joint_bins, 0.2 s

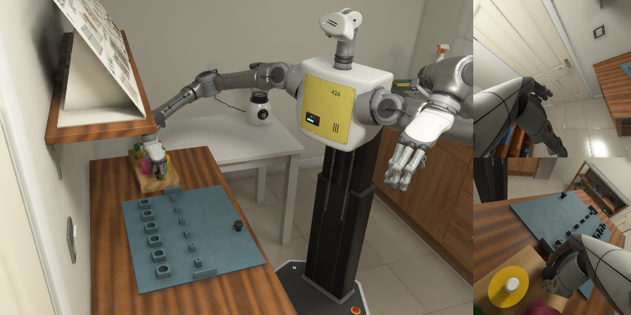R joints 20 73 -29 89 97 -74 -76, 504 -554 949, -3 -24 -97, 10 96 -25, 26, tips 15 28 134, 26 71 135, 7 71 135, -11 43 65. L joints 29 93 12 117 91 -93 36, 510 483 1426, 0 0 -100, -100 0 0, 104, tips 9 10 133, 25 -112 135, 7 -113 135, -11 -113 131. Torso joints 879. Base. Camera 1328 794 1901, -60 -63 -49, -73 68 2

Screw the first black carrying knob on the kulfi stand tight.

112 135 133 144 109 164 218 29 128 128 128 128 128 128 128 128 128 128 129 126 128 128 128 128 128 128 128 255 128 128 128 128 128 128 128 128 128 128 128 128 128 128 128 128
